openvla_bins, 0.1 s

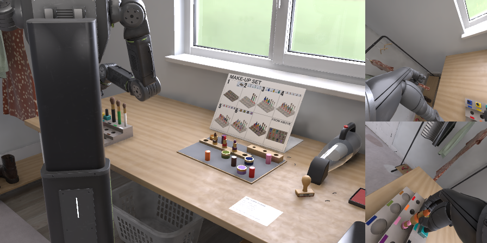R -411 -85 1862, 1 93 36, -73 -24 64, 8, tips 12 29 104, 20 51 105, 5 49 105, -8 36 47, -18 35 43. L -489 -512 1764, 0 93 36, 13 36 -93, 81, tips 13 10 103, 18 -89 104, 3 -90 105, -11 -90 102, -24 -88 86. Base. Camera 1511, 0 -93 -36

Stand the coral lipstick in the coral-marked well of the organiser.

122 137 138 128 126 128 0 128 128 128 128 128 128 128 128 128 128 128 128 128 128 128 128 128 128 128 128 128 255 128 128 128 128 128 128 128 128 128 128 128 128 128 128 128 128 128 128
